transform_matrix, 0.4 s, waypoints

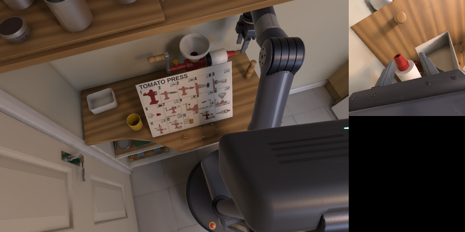R 566 -137 231, -13 11 -99, -98 16 14, 56. Base. Camera -21 281 974, 41 -4 -91, -25 -97 -7
matrix: -0.171 -0.977 -0.127 0.566 -0.982 0.158 0.105 -0.137 -0.083 0.142 -0.986 0.231; gripper: 0.056
base: 0.000 0.000 0.000

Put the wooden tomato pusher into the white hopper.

matrix: -0.265 -0.963 0.049 0.540 -0.821 0.252 0.513 -0.192 -0.506 0.096 -0.857 0.195
